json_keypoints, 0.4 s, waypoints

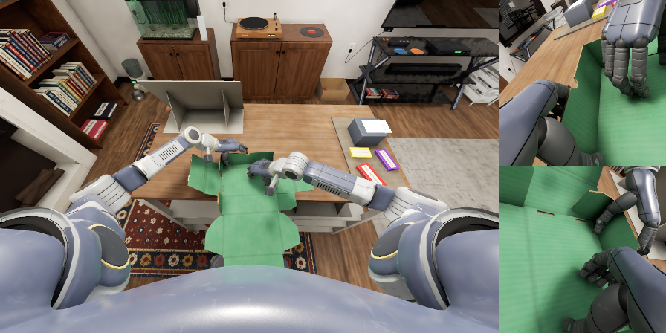R 389 -39 838, 0 0 -100, 58 82 0, 61, tips 15 9 124, 21 84 126, 4 86 125, -12 84 122, -27 87 109. L 488 56 846, -9 -27 -96, -43 88 -20, 62, tips 16 -7 124, 21 -85 125, 4 -84 125, -12 -85 122, -27 -87 110. Base. Head 0 60. Camera 71 -1 1484, 52 0 -86, 0 -100 0
{"right": {"points": [388.5, -39.2, 957.7, 365.4, -72.3, 837.7, 412.1, -6.5, 837.7], "thumb": [14.9, 9.4, 124.4], "index": [21.0, 84.4, 125.9], "middle": [3.8, 85.8, 125.4], "ring": [-12.4, 84.4, 121.5], "little": [-27.4, 87.3, 109.0]}, "left": {"points": [498.8, 88.5, 960.6, 470.1, 92.7, 837.1, 505.6, 20.3, 853.9], "thumb": [16.4, -7.1, 124.2], "index": [20.9, -84.5, 125.0], "middle": [4.1, -84.4, 125.4], "ring": [-12.5, -84.6, 121.9], "little": [-27.2, -87.0, 109.6]}, "base": [0.0, 0.0, 0.000], "head": [0.001, 1.047]}

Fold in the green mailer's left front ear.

{"right": {"points": [389.8, -38.8, 947.6, 365.4, -73.5, 828.1, 413.1, -6.2, 827.2], "thumb": [14.6, 9.1, 124.5], "index": [21.1, 85.0, 125.4], "middle": [3.8, 88.7, 126.0], "ring": [-12.4, 84.6, 121.5]}, "left": {"points": [493.8, 90.5, 960.4, 467.4, 92.3, 836.5, 507.1, 23.4, 853.8], "thumb": [9.3, -8.5, 124.3], "index": [21.0, -84.8, 124.7], "middle": [4.1, -84.3, 125.3], "ring": [-12.4, -84.8, 121.9], "little": [-27.1, -86.5, 109.7]}, "base": [0.1, 0.3, 0.000], "head": [0.004, 1.046]}
